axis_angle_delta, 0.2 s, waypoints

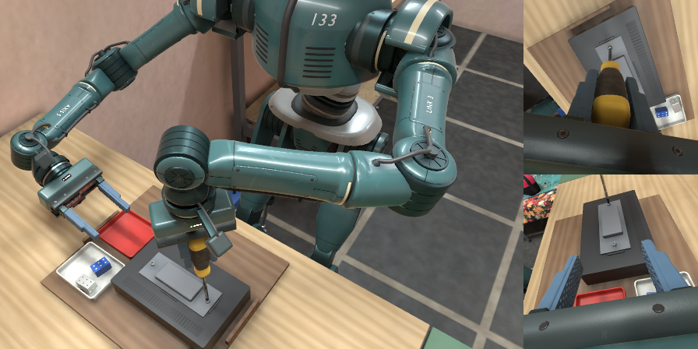R 530 -143 133, -1 93 -37, 100 0 -1, 66. L 529 90 210, 1 0 -100, 79 -62 1, 29. Base. Camera 781 375 773, -58 -39 -72, -56 83 0

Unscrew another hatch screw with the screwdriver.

right position: 0.0 0.0 0.0
left position: -0.2 0.1 -0.2; rotation: 0.00 0.01 1.00 27.6; gripper: 0.0
base: 0.0 0.0 0.0
